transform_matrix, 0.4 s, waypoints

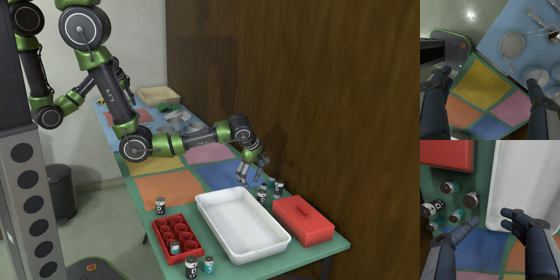R 481 -552 910, -1 0 -100, -98 22 1, 36, tips 0 -27 145, 12 27 147, -12 26 146. L 462 202 1026, 0 0 -100, 98 17 0, 126, tips 0 75 145, 12 -74 147, -12 -74 147. Base. Camera -408 -1111 1523, 70 60 -40, 66 -75 3
right matrix: -0.220 -0.976 -0.006 0.481 -0.976 0.220 -0.001 -0.552 0.002 0.005 -1.000 0.910; gripper: 0.036; thumb: 0.000 -0.027 0.145; index: 0.012 0.027 0.147; middle: -0.012 0.026 0.146
left matrix: -0.173 0.985 -0.001 0.462 0.985 0.173 0.001 0.202 0.001 -0.001 -1.000 1.026; gripper: 0.126; thumb: 0.000 0.075 0.145; index: 0.012 -0.074 0.147; middle: -0.012 -0.074 0.147
base: 0.000 0.000 0.000

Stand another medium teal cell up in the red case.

right matrix: -0.163 -0.987 0.002 0.578 -0.987 0.163 -0.003 -0.553 0.003 -0.002 -1.000 0.902; thumb: 0.000 -0.026 0.145
